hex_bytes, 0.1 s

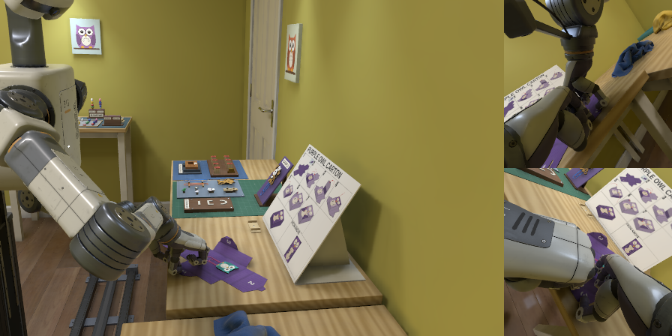R -145 592 1034, 5 100 4, 77 -6 63, 28, tips 17 18 106, 16 77 107, 6 44 74, -10 40 66, -21 39 60. L -180 583 1051, 54 80 -26, -73 60 33, 0, tips 21 -44 80, 17 -49 125, 6 -44 74, -10 -40 66, -22 -39 60. Base. Camera 593, 1 28 96, 100 -3 0

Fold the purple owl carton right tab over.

7F78087F7800800800B2D8008008008008008008008008008008008008008008007F87F67F4800800800FFF800800800800800800800800800800800800800800800800800800
